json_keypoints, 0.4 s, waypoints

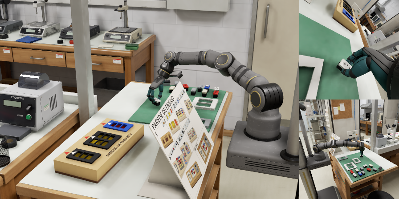R 585 -205 53, 0 -1 -100, 59 81 0, 19, tips 13 24 104, 18 55 105, 3 56 105. Base. Camera 18 1524 793, 30 -87 -38, -95 -33 0
{"arm": {"points": [584.2, -204.0, 172.6, 573.3, -220.5, 52.6, 596.3, -188.8, 52.5], "thumb": [12.7, 23.8, 104.3], "index": [17.6, 54.9, 105.2], "middle": [3.4, 56.0, 104.8]}, "base": [0.0, 0.0, 0.000]}

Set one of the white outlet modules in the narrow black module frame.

{"arm": {"points": [584.2, -202.3, 173.0, 577.6, -213.0, 53.0, 591.9, -193.2, 52.9], "thumb": [13.7, 33.4, 101.9], "index": [17.8, 47.9, 103.3], "middle": [3.5, 54.2, 104.2]}, "base": [1.1, 112.4, 0.002]}
